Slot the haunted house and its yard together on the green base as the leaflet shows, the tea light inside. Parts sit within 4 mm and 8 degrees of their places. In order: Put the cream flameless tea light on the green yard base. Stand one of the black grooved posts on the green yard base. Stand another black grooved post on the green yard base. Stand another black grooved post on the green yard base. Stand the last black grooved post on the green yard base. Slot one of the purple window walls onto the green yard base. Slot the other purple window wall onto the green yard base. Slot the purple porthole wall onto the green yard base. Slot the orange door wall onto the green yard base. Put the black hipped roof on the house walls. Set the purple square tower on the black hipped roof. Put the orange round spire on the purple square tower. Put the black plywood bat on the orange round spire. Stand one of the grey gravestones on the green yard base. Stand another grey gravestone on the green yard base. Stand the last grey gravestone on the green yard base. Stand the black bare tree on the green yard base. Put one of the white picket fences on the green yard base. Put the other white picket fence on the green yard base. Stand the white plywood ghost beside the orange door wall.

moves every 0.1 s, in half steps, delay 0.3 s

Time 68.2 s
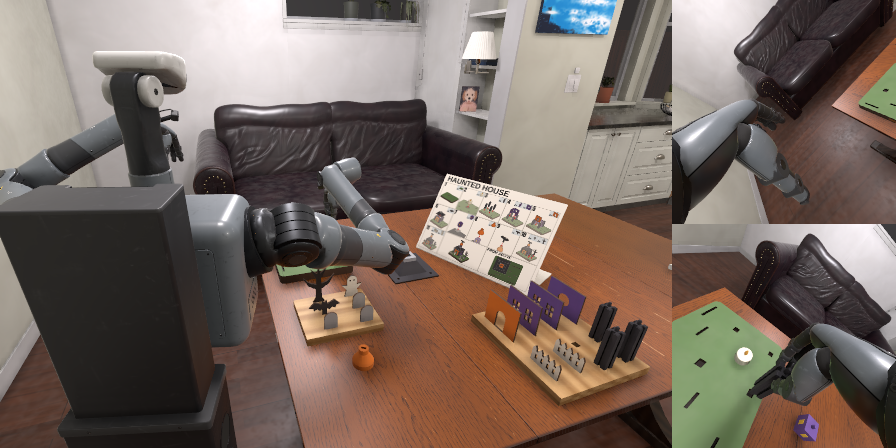C525 R496631553498600503468496595019t517528623i525563625m506563624r486543556e531608446 L375574523500600501507501400096t517513622i529394623m506393625r482393621e316573447

hold
hold
R502502496502500500500
R504504494504500502500
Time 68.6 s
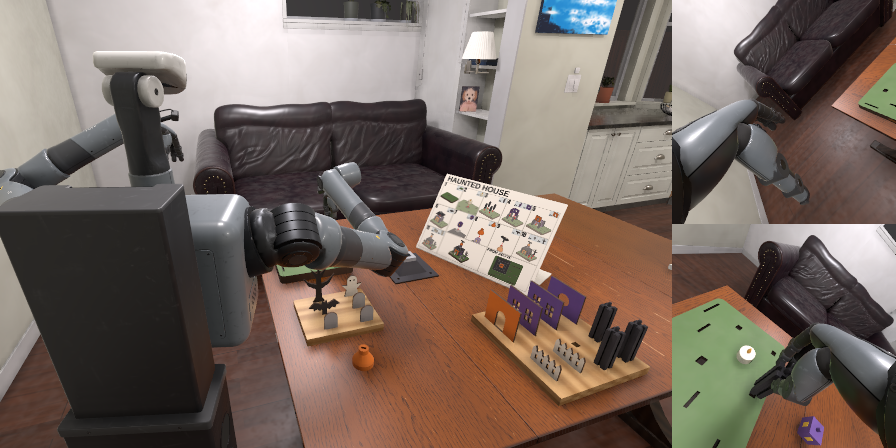C525 R495634553498600504467496594019t517528623i525563625m506563624r486543556e530610446 L375574523500600501507501400096t517513622i529394623m506393625r482393621e316573447

R504504492504498502500
R502502492504498502500
R500506494
R500510498502500500500
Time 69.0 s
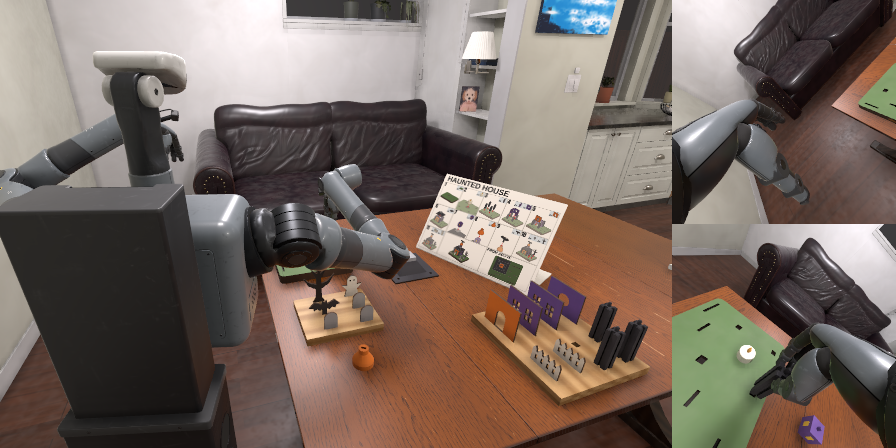C525 R496635552497600505467494594019t517528623i525563625m506563624r486543556e531610444 L375574523500600501507501400096t517513622i529394623m506393625r482393621e316573447

R500514500
R500518500
R502520500
hold
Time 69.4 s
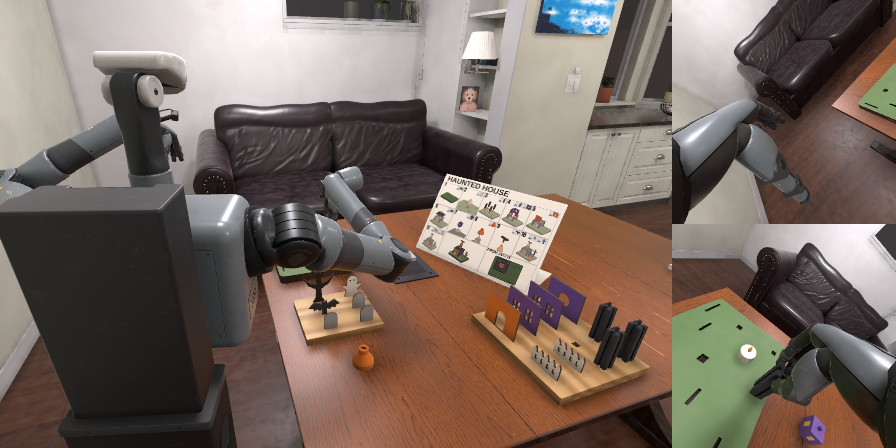C525 R496635551496600508467491594019t517528623i525563625m506563624r486543556e532611442 L375574522500600501507501400096t517513622i529394623m506393625r482393621e316573447

Rt506533486
R502518500
R502516500
R502506500
R502496500
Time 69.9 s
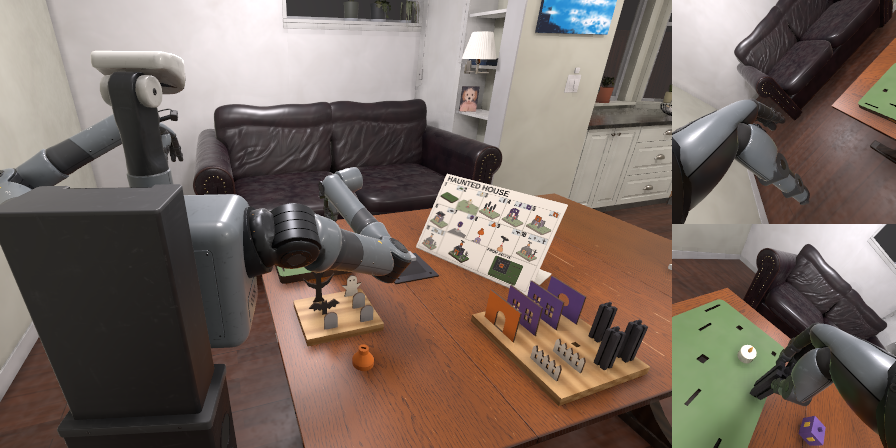C525 R496635551496600508467491594019t517528623i525563625m506563624r486543556e532612442 L374574522500600501507501400096t517513622i529394623m506393625r482393621e316573447

R502494500
R500494500
hold
hold
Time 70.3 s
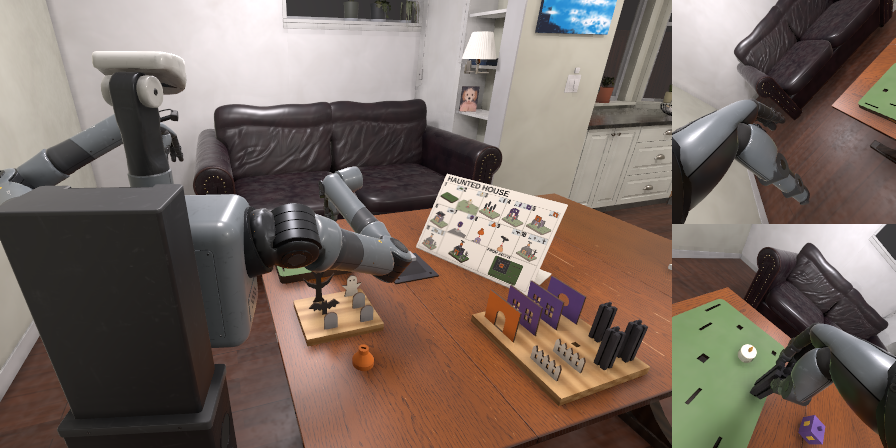C525 R496635551497600507467492594019t518528623i525563625m506563624r486543556e532611442 L375574522500600501507501400096t517513622i529394623m506393625r482393621e316573447

R500496502496498502500
R500494502492496504500
R500498502
R500506500
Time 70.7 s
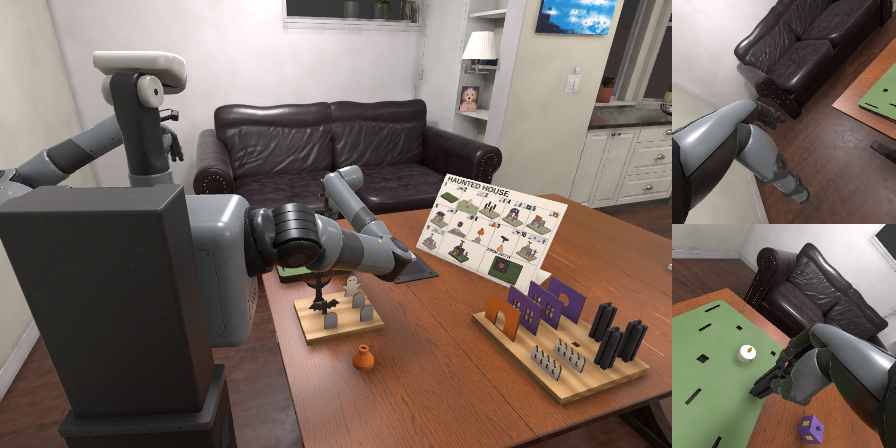C525 R496634551496600507467492594019t518528623i525563625m506563624r486543556e532611443 L375574522500600501507501400096t517513622i529394623m506393625r482393621e316573447

R500510500
R500512500
hold
hold
